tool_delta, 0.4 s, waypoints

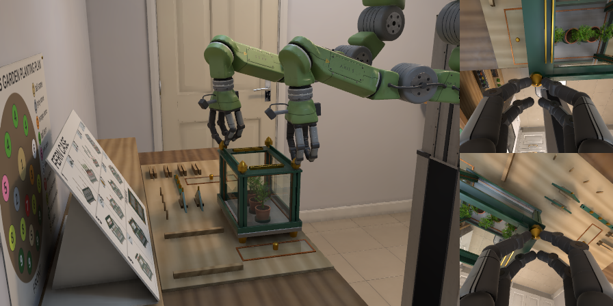R -10 322 1291, 6 100 6, -70 0 71, 12, tips 18 -14 145, 18 13 145, -18 8 143, -18 -8 143. L 183 323 1100, 8 100 1, -15 0 99, 14, tips 19 15 146, 18 -15 146, -18 -11 144, -18 11 144. Base. Camera 550, 0 27 96, 100 1 0

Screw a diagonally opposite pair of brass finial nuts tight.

R501496501502500524488t500507498i500490497m500496499r500503499 L500497502502499524486t500493497i500511496m500506498r500494498 B500500500
